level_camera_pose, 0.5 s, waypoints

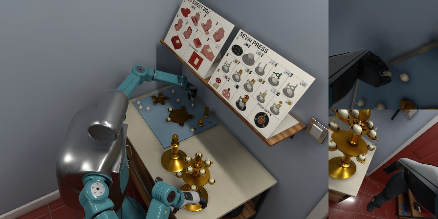R 92 1075 508, 0 100 0, 97 0 25, 96, tips 15 -12 123, 21 106 124, 4 106 125. L 179 1288 1402, 0 100 1, -65 0 -76, 15, tips 15 -31 125, 24 -61 125, 6 -60 125. Base. Camera 1347, 0 71 71, 100 1 0
R523769377500600500597500525096t500500500i500500500m500500500 L545822601500600501435500424015t500500500i500500500m500500500 B500500500

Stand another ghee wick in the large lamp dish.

L531822586500600500427500432000t501492498i500505499m500503499
